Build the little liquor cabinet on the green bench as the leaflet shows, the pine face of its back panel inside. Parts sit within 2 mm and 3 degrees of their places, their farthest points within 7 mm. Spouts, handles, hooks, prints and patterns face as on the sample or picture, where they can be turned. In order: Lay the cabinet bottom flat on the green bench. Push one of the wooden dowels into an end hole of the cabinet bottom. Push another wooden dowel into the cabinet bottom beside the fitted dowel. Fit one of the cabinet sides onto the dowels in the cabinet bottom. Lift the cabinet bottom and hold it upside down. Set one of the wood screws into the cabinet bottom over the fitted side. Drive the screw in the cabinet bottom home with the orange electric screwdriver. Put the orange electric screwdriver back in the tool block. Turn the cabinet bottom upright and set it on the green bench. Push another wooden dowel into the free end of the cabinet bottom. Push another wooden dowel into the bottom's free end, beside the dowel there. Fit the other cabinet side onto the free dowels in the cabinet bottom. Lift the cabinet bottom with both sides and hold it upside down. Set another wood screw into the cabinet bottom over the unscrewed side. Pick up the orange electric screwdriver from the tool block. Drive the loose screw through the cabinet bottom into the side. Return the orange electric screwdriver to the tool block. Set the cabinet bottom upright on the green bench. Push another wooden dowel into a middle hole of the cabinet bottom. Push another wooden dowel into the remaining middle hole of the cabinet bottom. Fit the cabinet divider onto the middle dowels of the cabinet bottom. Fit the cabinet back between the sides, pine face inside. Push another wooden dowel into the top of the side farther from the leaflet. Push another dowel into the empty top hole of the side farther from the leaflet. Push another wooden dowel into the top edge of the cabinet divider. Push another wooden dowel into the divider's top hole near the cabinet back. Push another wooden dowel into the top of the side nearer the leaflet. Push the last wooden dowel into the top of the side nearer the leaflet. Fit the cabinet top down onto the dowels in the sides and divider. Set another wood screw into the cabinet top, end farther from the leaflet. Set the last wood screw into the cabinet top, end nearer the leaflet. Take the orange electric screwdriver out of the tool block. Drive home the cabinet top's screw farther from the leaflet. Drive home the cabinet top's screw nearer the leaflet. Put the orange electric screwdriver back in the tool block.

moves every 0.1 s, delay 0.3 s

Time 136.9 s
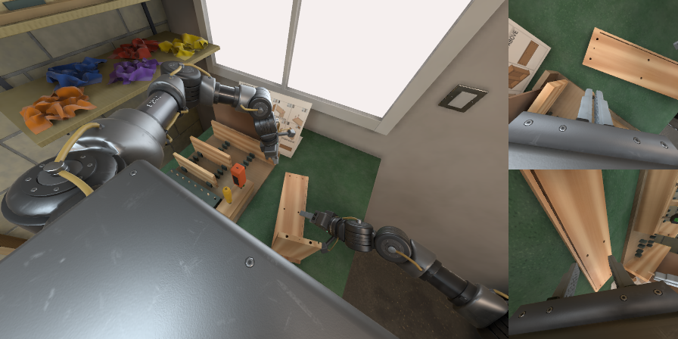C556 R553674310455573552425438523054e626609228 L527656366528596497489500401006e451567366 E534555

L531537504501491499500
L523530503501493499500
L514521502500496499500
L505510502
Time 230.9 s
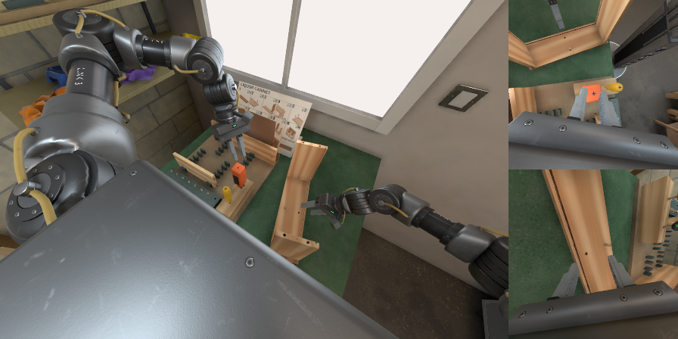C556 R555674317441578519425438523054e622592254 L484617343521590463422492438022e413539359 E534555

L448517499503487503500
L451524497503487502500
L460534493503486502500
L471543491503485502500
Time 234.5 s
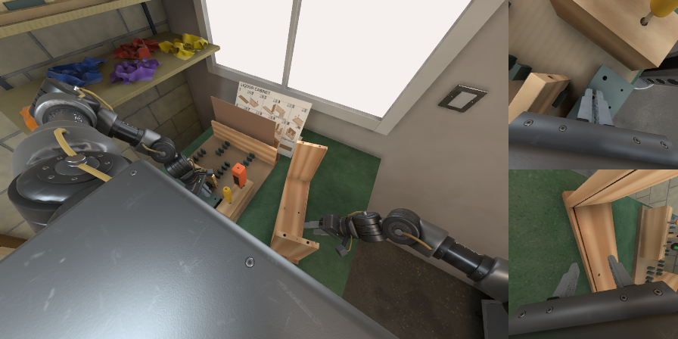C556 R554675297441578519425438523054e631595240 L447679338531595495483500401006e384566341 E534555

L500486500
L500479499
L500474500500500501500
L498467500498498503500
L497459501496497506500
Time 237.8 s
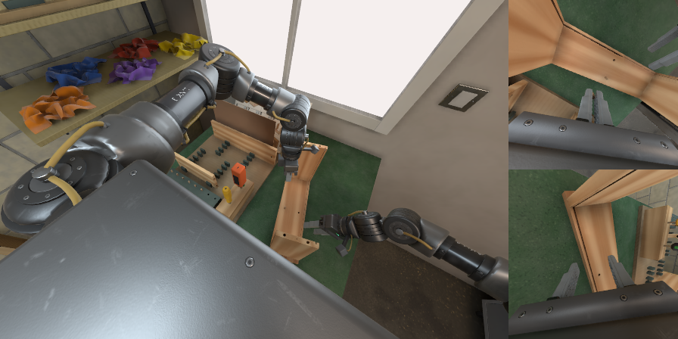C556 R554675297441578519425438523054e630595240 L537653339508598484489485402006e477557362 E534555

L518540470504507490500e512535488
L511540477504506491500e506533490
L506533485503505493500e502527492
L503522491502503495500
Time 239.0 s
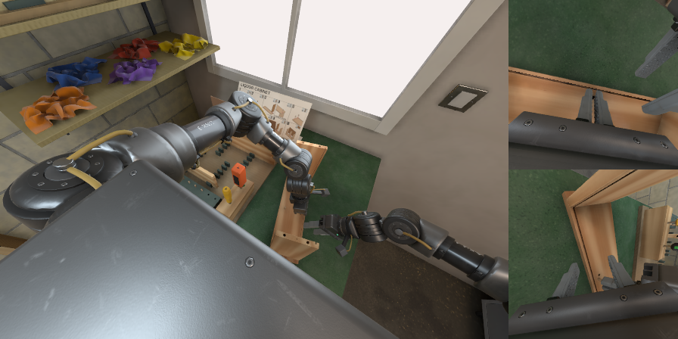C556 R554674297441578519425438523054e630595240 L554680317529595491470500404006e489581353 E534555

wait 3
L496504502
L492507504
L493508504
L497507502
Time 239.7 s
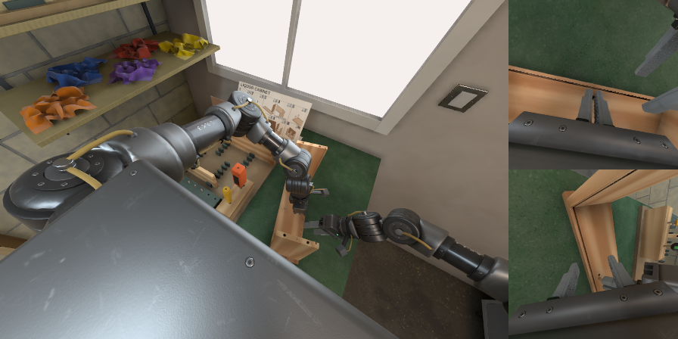C556 R554674297441578519425438523054e631595240 L553680317529595491470500404006e489581353 E534555

L499508500
L500507499
L500505500
hold
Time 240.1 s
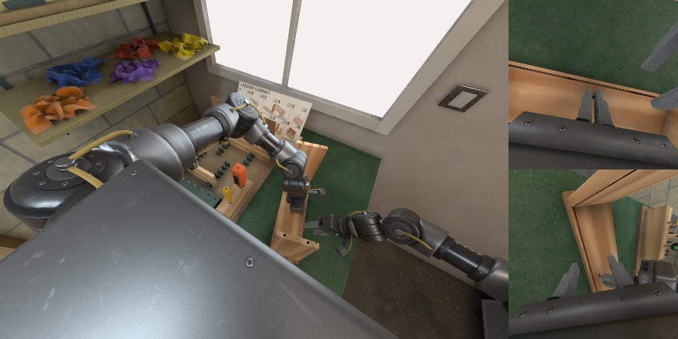C556 R554674297441579519425438523054e631595239 L551682319529595491470500404006e487582353 E534555

hold
L500502500
L500502500500500500510
L500501500500500500507
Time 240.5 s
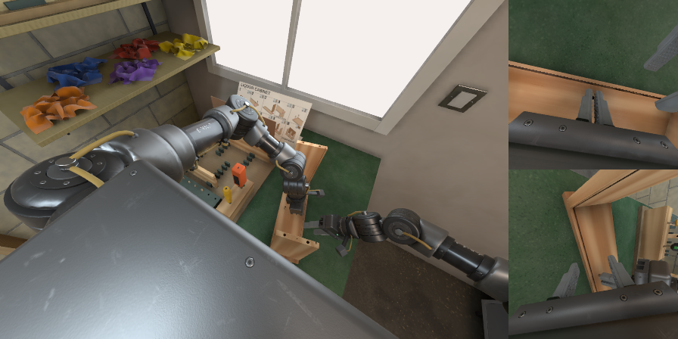C556 R555674298441579519425438523054e631595240 L551684319529595491470500404006e486584353 E534555

hold
hold
hold
L500496500
L499493500
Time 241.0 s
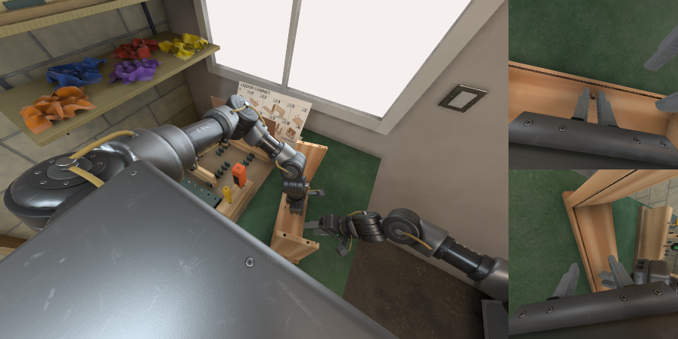C556 R554674297441578519425438523054e631595240 L551684319529595491470500404013e486584353 E534555

L500492500
L500493500
hold
L500498500
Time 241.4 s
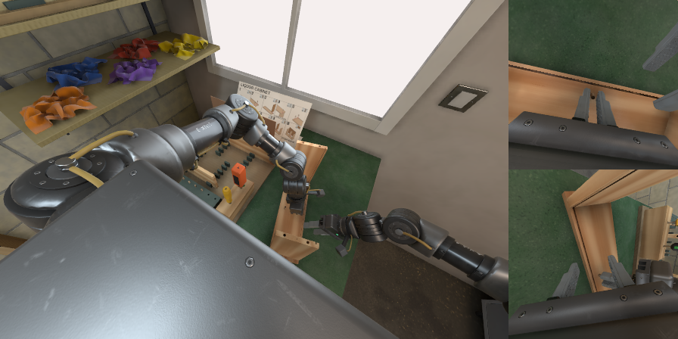C556 R554674297441578519425438523054e631595240 L551683319529595491470500404013e486583353 E534555

hold
L500499500500500500487
hold
L500500500
hold
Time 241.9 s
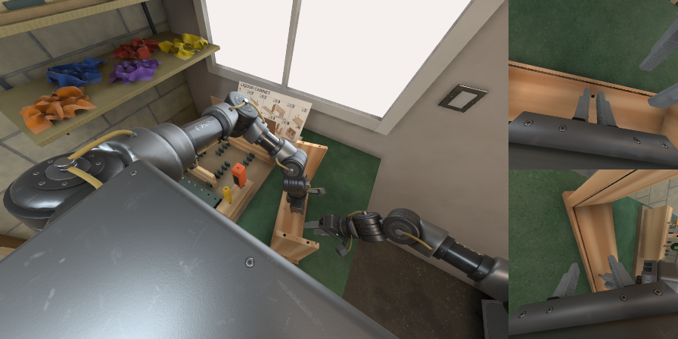C556 R554674297441578519425438523054e631595240 L551681319529595491470500404013e486582354 E534555

hold
hold
L499502500
L498505500
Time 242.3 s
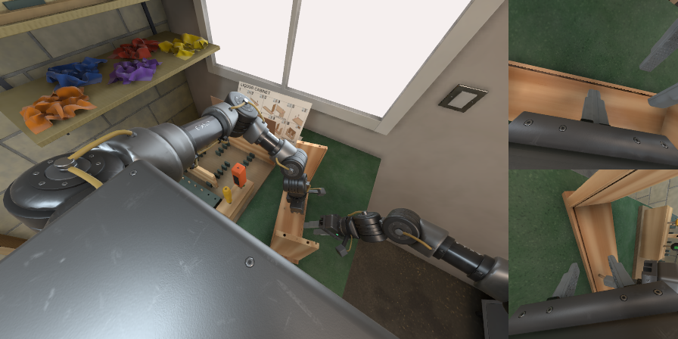C556 R554674297441578519425438523054e631595240 L551681319529595491471500404000e486582354 E534555

L498508500
L499511500
L499514501
L500516500e503507496
L499511500
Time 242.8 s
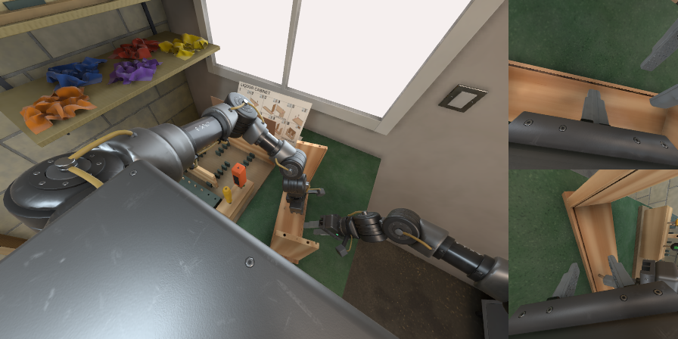C556 R554674298441578519425438523054e631595240 L551682319530595491470500404000e486582354 E534555

L498501500
L495486503500501502536
L490467510500502502500
L481456517500504503500e487460517
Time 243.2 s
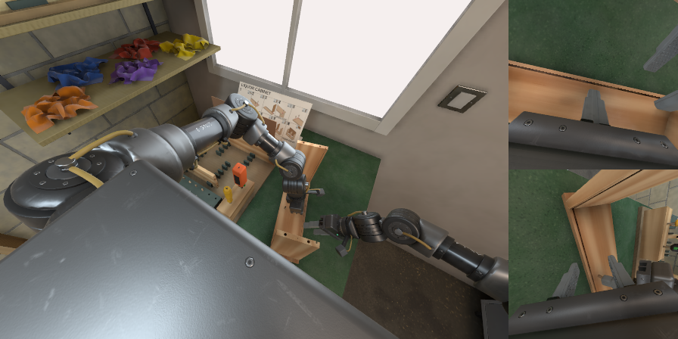C556 R555674298441579519425438523054e631595241 L552683320530595491471501404000e487583354 E534555

L474456523500504503500
L471460527500504504500
L469464530499504504500
L467467532499504503500
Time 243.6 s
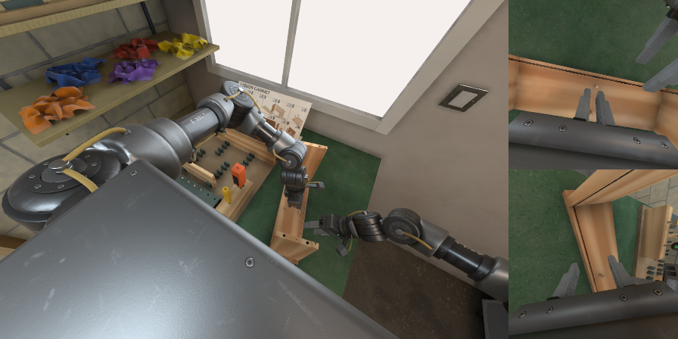C556 R554674297441578519425438523054e630594239 L546672322527596490468500405019e482573358 E534555

L464469532498504503500
L461471530498504502500e458471509
L459473529498504502500
L458476528498503501500
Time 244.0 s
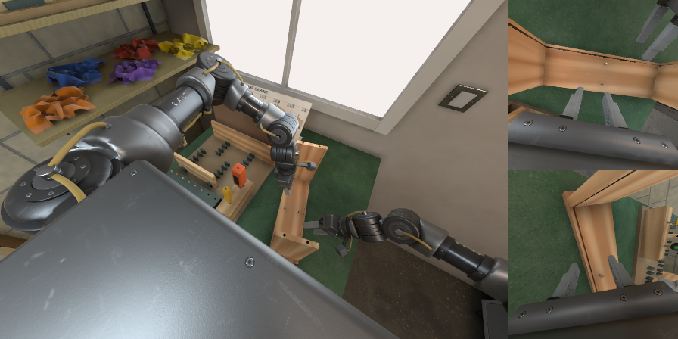C556 R554675297441578519425438523054e630595239 L534657334522597488463497407036e469559364 E534555

L457478528497503501500
L455480527497503501500
L454481526497503500500e452484495
L452484523497502499500e452485492
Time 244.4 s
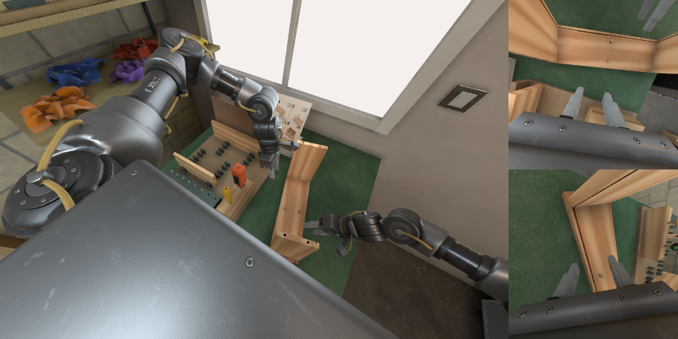C556 R554674297441578519425438523054e631595240 L518645347519597485458494409036e451549367 E534555

L451485522497502499500e452489490
L450487521497502499500
L449489520497502498500
L448492519497502498500
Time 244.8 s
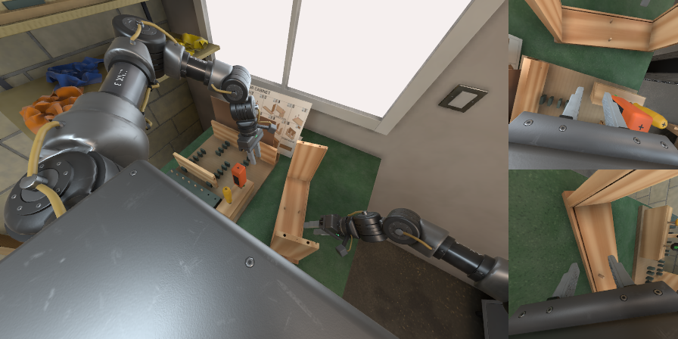C556 R554674297441578519425438523054e631595239 L499638357519596480454490412036e430543365 E534555

L447494517497502497500
L448497515497502496500
L446499513497501496500
L446502512497501495500
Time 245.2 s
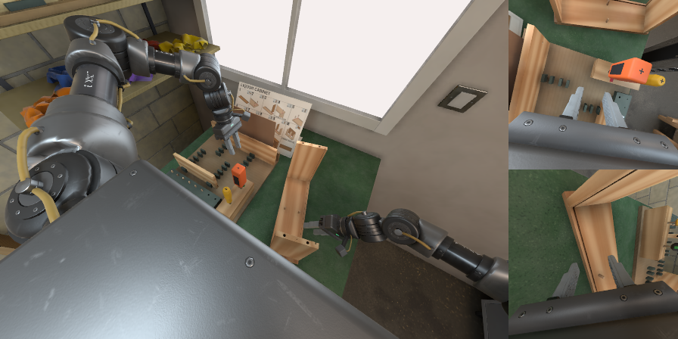C556 R554675297441578519425438523054e630595240 L478633365521594475452488413036e411542359 E534555

L447506510498501494500
L447511508498501494500
L448515506499501493500
L450519505499501492500
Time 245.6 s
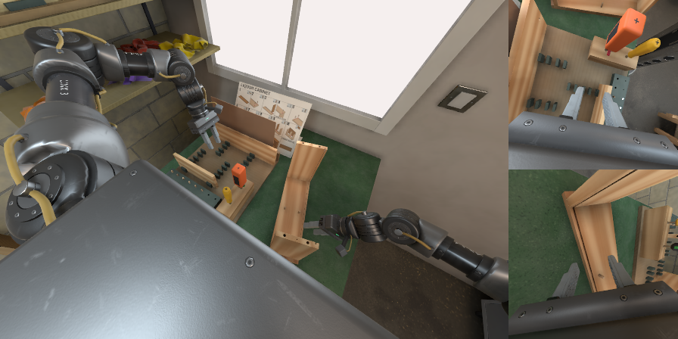C556 R554675297441578519425438523054e630595240 L456633371527592471449488415036e396545351 E534555

L452524504500501492500e487516489
L457529503500500492500e493518493
L462533502501500492500e496518498
L471529502501500493500
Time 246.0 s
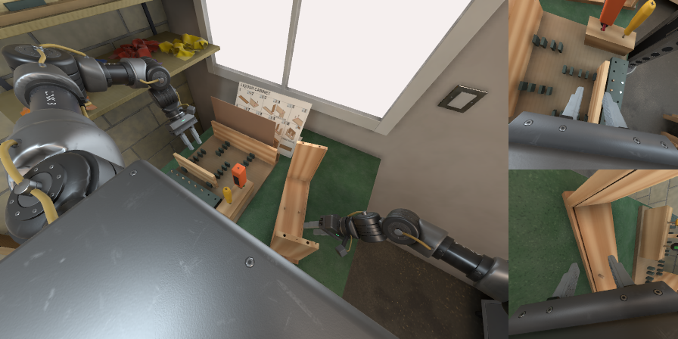C556 R554675297441578519425438523054e630595240 L435638374536587468447491416036e387549344 E534555

L480523501501500495500
L489514501501500497500
hold
hold
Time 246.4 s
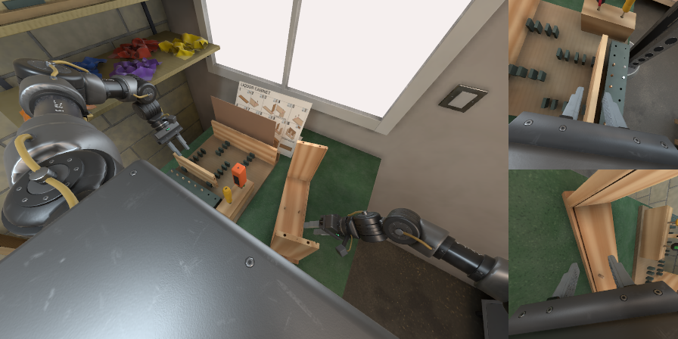C556 R555674297441579519425438523054e631594239 L419650375546583468446498416036e385556343 E534555

hold
hold
hold
L501500500
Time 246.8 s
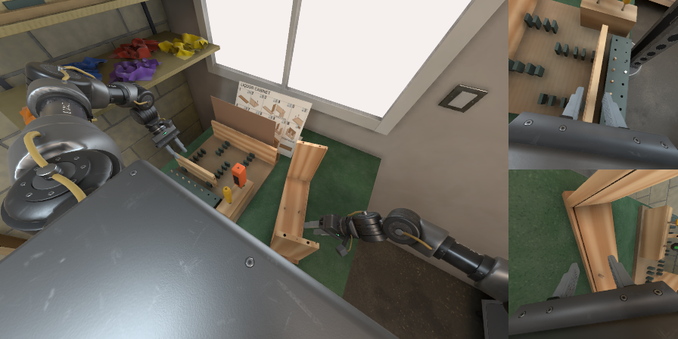C556 R554674297441579519425438523054e631595240 L416654375548582469446500416036e386557344 E534555

hold
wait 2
R500499500499503501540 L499507498500499500500
R499498500497507501540 L499514497
R499497501494511502540 L499521497
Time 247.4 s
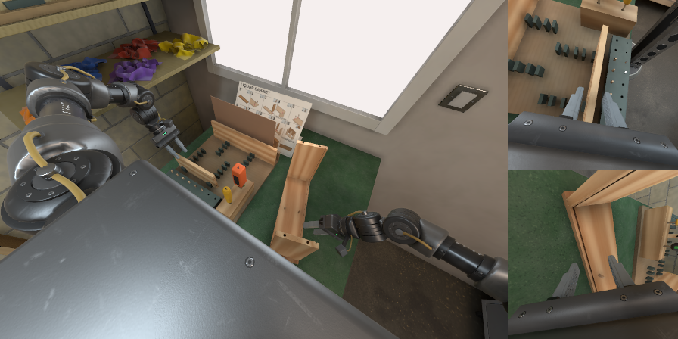C556 R554674297441578519425438523054e631595240 L416654375548582469446500416036e386557344 E534555

R498496501493514503540 L499524499
R499497502492516504532 L500526499
R498497501492517505500 L500525500
R498496502492517505500 L500522500
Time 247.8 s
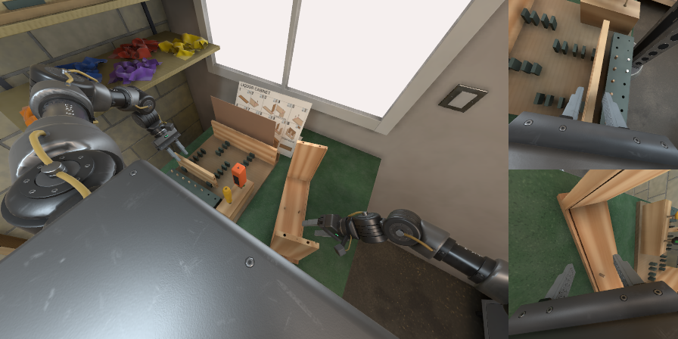C556 R554674298441578520428438532078e631595239 L416659375549582469447500415036e387559344 E534555

R498496501491517505500 L500517500500500500464
R498496501492516504500 L500509500
R498496501492516505500
R498496501492517505500
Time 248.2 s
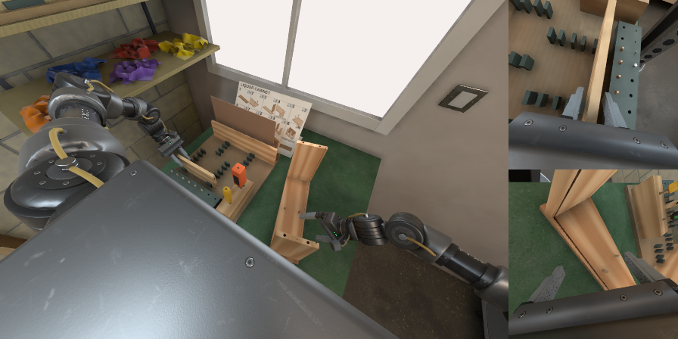C556 R553672298442577525442439554110e631598235 L416669375549582469447500415036e391565346 E534555

R499496501492517505500
R499496502492516505500
R499496502492516506500
R499496501493517506500e501502494
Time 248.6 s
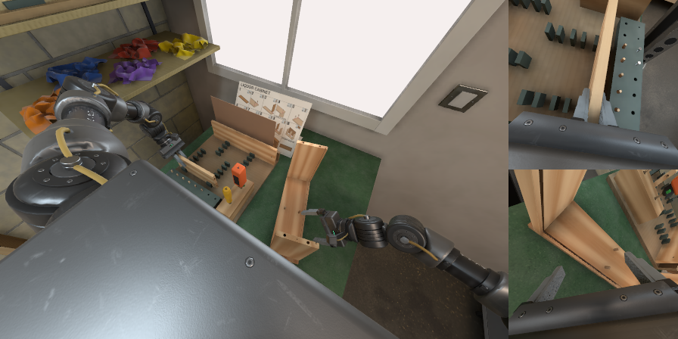C556 R553671299443577530462443573110e631600233 L416671375549582469447500415015e392567347 E534555

R499495501493517506500e501502494
R499495501493516507500 L500495499
R499495502492516507500 L500490499
R500496501492516507500 L500487500
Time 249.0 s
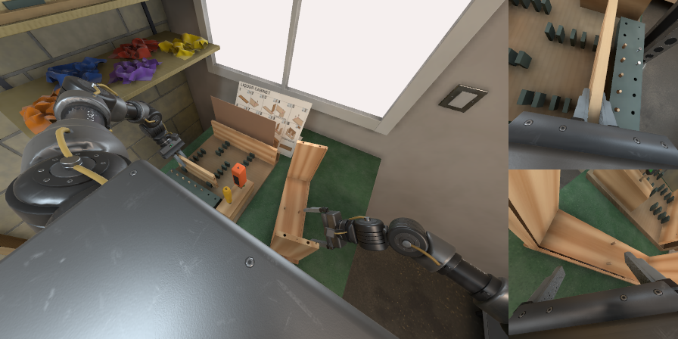C556 R552669299445576534485450585110e631601230 L416671375549582469447500415015e392567347 E534555

R500495501493516507500 L501487500
R501496501493516507500 L501487500
R501495501493516507500 L500487499
R501495502493516507500 L500486500
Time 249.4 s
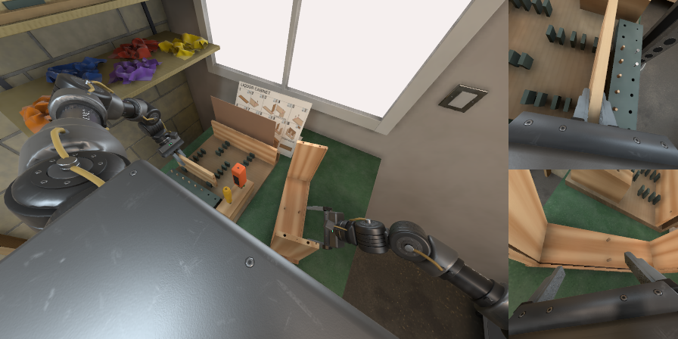C556 R552667300446575539510460591110e631603228 L416668375548582469447500415015e390565346 E534555

R501496501493516507500 L500484500
R501496501493516508500 L500475499
R501495501493516508500 L500465499500500499500
R502495501494516508500 L502457500501501497500
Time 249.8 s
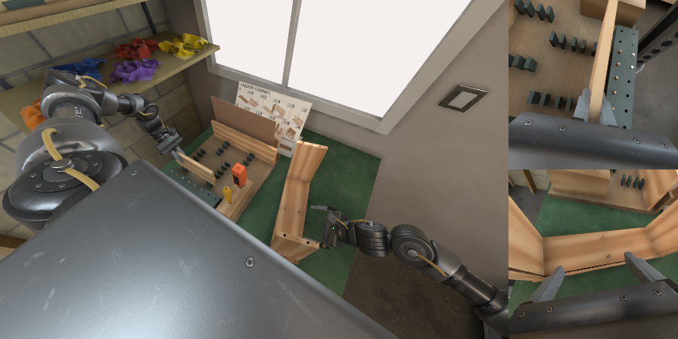C556 R552665301448574544535471589110e630605225 L416663375548582469447500415015e388562345 E534555

R502495501494516508500 L503452501503503494500
R502495501493516509500 L506452503505506490500
R501495502493516509500 L509455505507509487500
R502496502494515509500 L514459508508510485500
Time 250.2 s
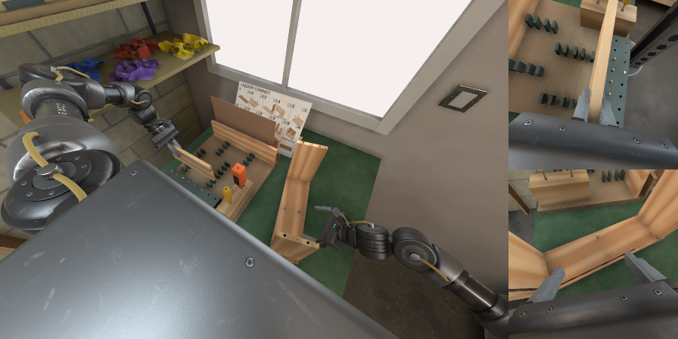C556 R553663302451572548557485581110e630606222 L416651375549582470446501416015e384556341 E534555

R502496502494515509500e500501495 L520461509508509485500
R502495502494516509500e501500496 L526465509509509485500
R502495502494516509500e500502496 L531468507510509485500
R502496502494515509500 L535471504510509485500
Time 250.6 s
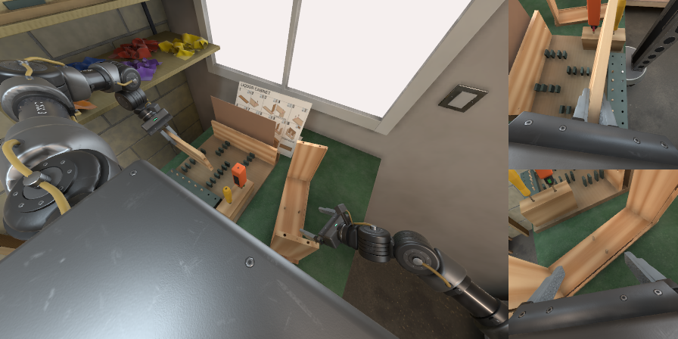C556 R553662302453571552575501566110e630608220 L419632377559576471439518423015e380553338 E534555

R502496502494515510500 L538474502510509486500
R502497502495515510500 L540477500511509486500
R502498503496513509500 L541479498511508486500
R501498502496510506500 L541480496512508486500
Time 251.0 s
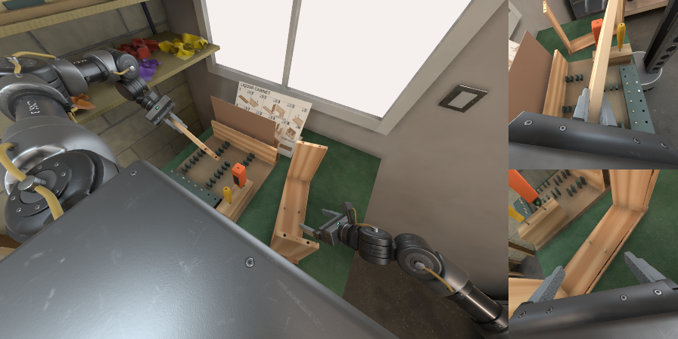C556 R554660303456570556586516547110e629609218 L431619380570567473436541435015e380551338 E534555

R500499501497507504500 L541481494512508487500
R500499501 L541482492513508487500
R500500500500501501500 L541484491513508487500
L541485490514508488500
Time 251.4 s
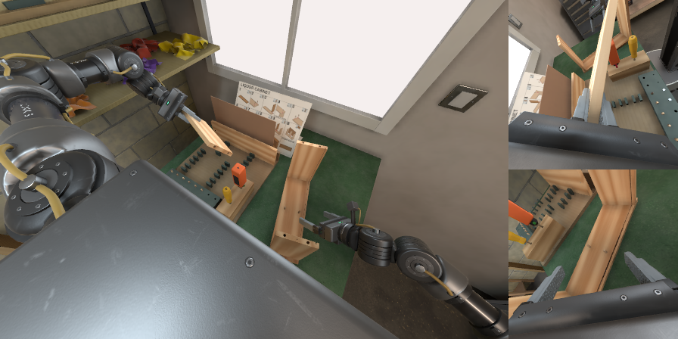C556 R555659304458569559591530529110e628611217 L448610379578557474438562452015e377551336 E534555

L541486489514508489500
L540488488514507489500
L540489487515507489500
L539490487516507490500
